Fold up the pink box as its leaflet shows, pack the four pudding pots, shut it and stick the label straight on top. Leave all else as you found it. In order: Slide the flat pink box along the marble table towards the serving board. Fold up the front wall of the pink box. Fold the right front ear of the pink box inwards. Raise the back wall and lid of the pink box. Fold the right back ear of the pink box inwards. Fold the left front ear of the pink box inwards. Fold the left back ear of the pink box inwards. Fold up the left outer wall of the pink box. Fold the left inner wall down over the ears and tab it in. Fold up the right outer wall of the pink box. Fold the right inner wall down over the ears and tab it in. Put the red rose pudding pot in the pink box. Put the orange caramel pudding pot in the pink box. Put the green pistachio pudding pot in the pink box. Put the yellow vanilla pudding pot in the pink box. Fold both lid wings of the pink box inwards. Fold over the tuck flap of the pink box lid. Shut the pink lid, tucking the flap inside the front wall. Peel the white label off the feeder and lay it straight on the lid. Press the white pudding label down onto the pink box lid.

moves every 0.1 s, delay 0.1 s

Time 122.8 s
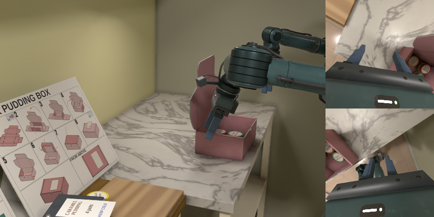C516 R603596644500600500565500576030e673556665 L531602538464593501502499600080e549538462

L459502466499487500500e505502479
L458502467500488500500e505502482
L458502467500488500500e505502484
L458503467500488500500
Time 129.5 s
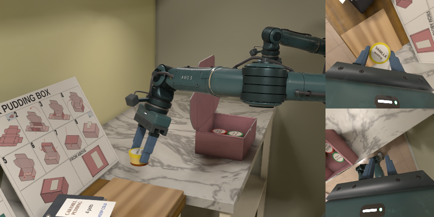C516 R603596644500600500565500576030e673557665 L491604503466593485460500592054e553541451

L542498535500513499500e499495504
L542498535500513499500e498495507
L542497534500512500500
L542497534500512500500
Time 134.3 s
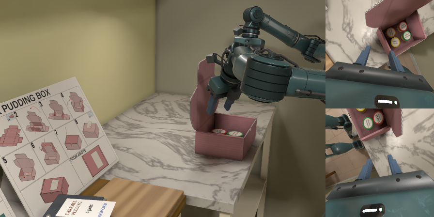C516 R579576643490597477411502546045e650557665 L541585549485584551591491541050e556540444

R495496499500490502500e497494500 L473491484505517502497
L468494489505518502500
R500500501 L463497495505518502500
L459499499505517503500
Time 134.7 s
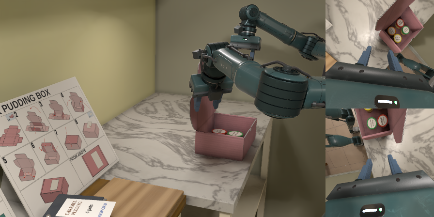C516 R577575642491597476406500535045e649555665 L529582542497580560598492516047e557545441

L457501501506517503500e489508519
L457500501506518502500
L456500500505518503497
L457501500505517503500
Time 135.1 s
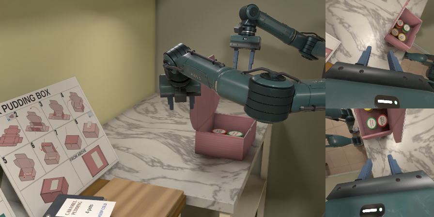C516 R577575642491597476406500535045e649555665 L511582542511575565599494489047e552549451

L462501500505514502500
L468500500504511502500
L472500500503510502500
L483500500502506502500
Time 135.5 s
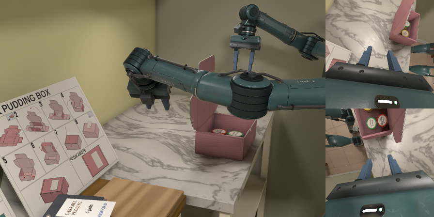C516 R577575642491597476406500535045e649555665 L496582541523571567595498469044e547551470

L493500500
L498500499500500501500
hold
hold
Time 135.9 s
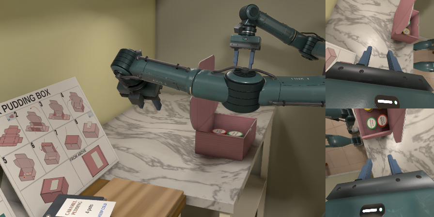C516 R577575642491597476406500535045e649555665 L493582541525570567594500465044e546551473

hold
B495495499
B486488497
B475480495
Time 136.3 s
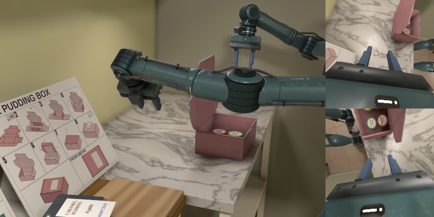C516 R578575643491597476406500535045e652555666 L494582542525570567594500465044e549551474

B468474494
B465471493
B467472493
B472477494
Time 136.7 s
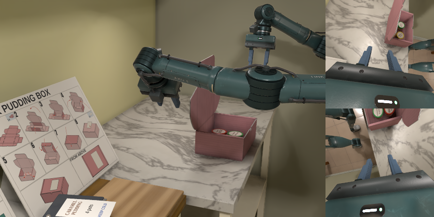C516 R598575650490597476407500537045e673555672 L511582551526570566593500463044e565551482

B480484496
B490492498
hold
hold
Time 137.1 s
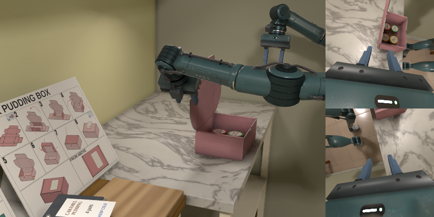C516 R609575654490597476407500538045e681555674 L521582556526571566593500462044e572551485

hold
hold
hold
hold
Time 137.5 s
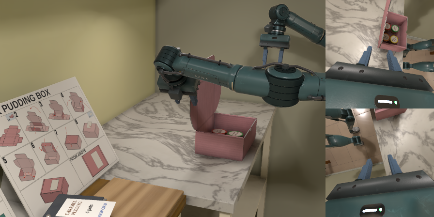C516 R608575654490597476407500538045e680555674 L520582556527570566593500462044e571551485

R479500495500501500500 L502506508499498498497
R459500490499502499500e462492493 L505512516498497496496
R450501487e455490489 L506517519498498496496
R451500488500502499500e455491486 L507518517
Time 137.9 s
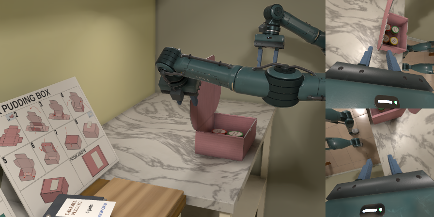C516 R597575651491597476408502539045e667552671 L521585560527571565594496465037e571553488

R451500487500502499500 L509518516500499500496
R451500487500502500500 L507517515
R450500487499502500500 L504511510500500500496
R451500488499502500500
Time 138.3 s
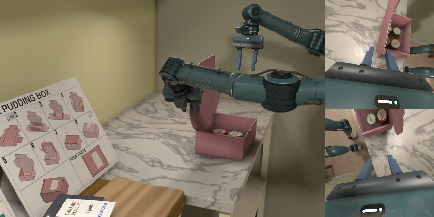C516 R576575645492597475409503542045e648549661 L524593567527571565594495466030e572556490

R453503488500502500500 L500500500500500500496
R457508488500502500496
R471516489 L500500500500500500496
R487525491500501500500
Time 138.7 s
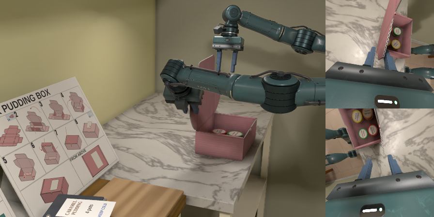C516 R557577640492596474410505544041e633546647 L524593567527571565594495466022e572556490

R495530493500501500496 L501500501500500500496
R497529494
R498518495500500500496 L500500499500500500496
R499506498
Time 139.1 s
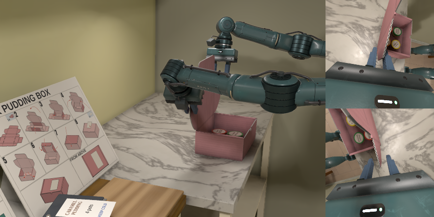C516 R555589636492596475411505545033e632553647 L524593567527571565594495466014e572556490

R500500500500500501496 L500500500500500500497
hold
R500500500500500500496 L500500500500500500497
hold
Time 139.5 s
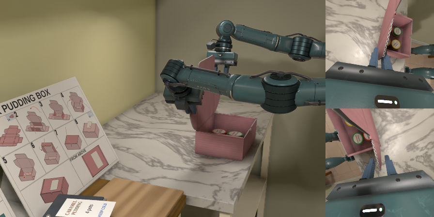C516 R555590636492596475411504545025e633553647 L524593567527571565594495466006e572556490

R500500500500499500496 L500500500500500500497
hold
R500500500500500500496
hold
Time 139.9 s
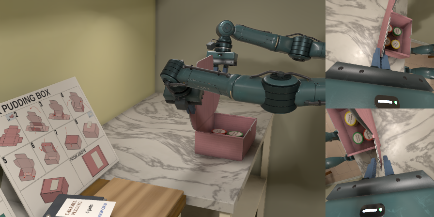C516 R555590636492596474410504544017e632553647 L524593567527571565594495466002e572556490

R500500500500500500496
L500500500500500500506
R500500500500500500497
hold
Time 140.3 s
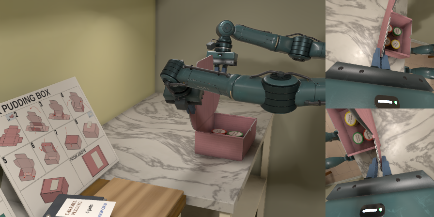C516 R555590636492596475410504544010e632553647 L524593567527571565594495465002e572556490

R500500500500500500497
hold
R500500500500500500497
hold
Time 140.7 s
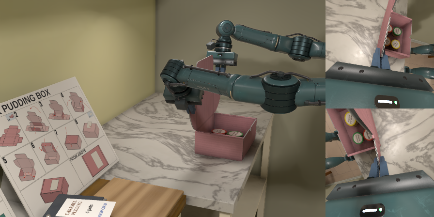C516 R555590636492596475411504545003e632553647 L525593567527571565594496465003e572556489

hold
hold
hold
R500500500500500500506
hold
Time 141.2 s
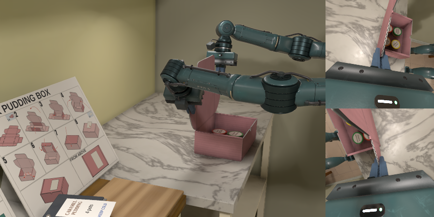C516 R555590636492596475411505545002e632553647 L524593567527571565594496465002e572556489

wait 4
R500499499 L499500500
hold
hold
hold
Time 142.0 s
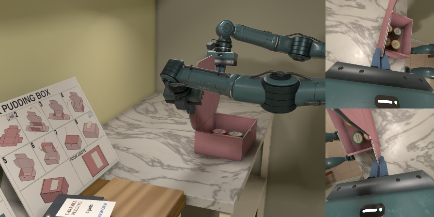C516 R555590636493596475411505545002e632553647 L524593567528571565594496465002e572556490

R502500497501505501500 L502500499500493501500
R504500496501511502500e514504514 L505500499500486502500
R506500494501514502500e514504515 L508501499500483502500
R506500494501514502500e512503513 L508501499500484501500
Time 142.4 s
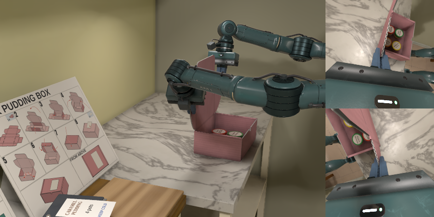C516 R556590635488597477416503554002e636554652 L526593567517571568597498478002e573557478

R505500494501514501500 L508501500500484501500
R505500494501514501500 L508501500500484501500
R505500494501514502500 L508501500500484501500e505491480
R505501494501515502500 L508502500500484501500e504488484
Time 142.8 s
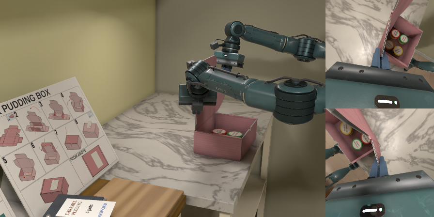C516 R559590633481597482429500571002e641555656 L529593566498570571600501502002e576555467

R504501494500516501500 L507502501500484501500
R504501494500516501500 L507502501500484501500
R503501493500517501500 L506502502500483500500
R503501493500517501500 L506503502500483500500
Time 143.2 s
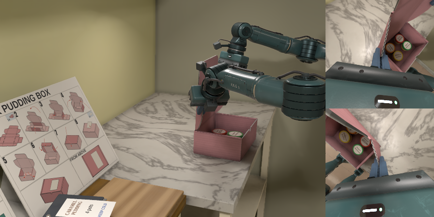C516 R561590631476596487448498585002e644557658 L532593566479569569596503526002e577550462

R502501492500517501500 L506503503500483500500
R502501493500517501500 L506503503500483501500
R503501493500517502500 L506504502500483501500
R503502493500517501500 L506504502501484500500
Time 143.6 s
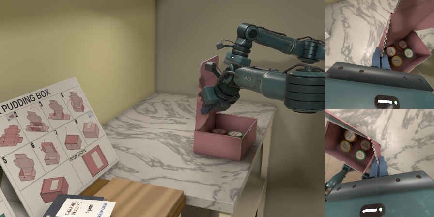C516 R563590628471596494471497596002e645558659 L535593568461567563586504550002e577547462

R502501493500517501500 L506504502501484500500
R502502493499517501500e499498499 L505504503501483501500
R501502493499517502500 L504504504501483501500
R501502493499516502500 L503504504502484501500
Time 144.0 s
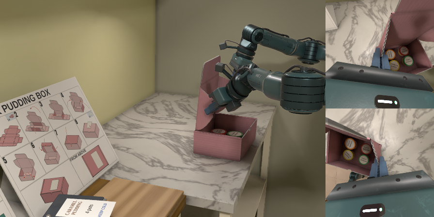C516 R564591625467594502496497600002e645558659 L538593569445565553572503570002e575549467

R501502493499516502500 L503504504503484501500
R501502493498516502500 L503505504503483501500
R500502493498516502500 L503505504503483501500
R501502493498516502500 L503505504503483502500e495504525
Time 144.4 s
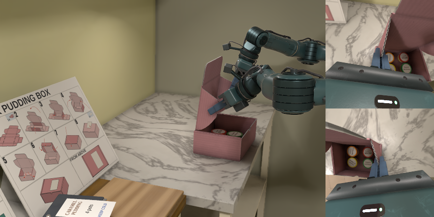C516 R564591622464593509520498598002e644559658 L540594571432561541553502585002e573553475

R501502493498517502500e493501495 L503505504503483502500e497505526
R502503493498516502500e495499496 L504505503503484503500e498508526
R505505495499511504500 L504507501504489506500
R508508496501506507500 L505510498505493510500
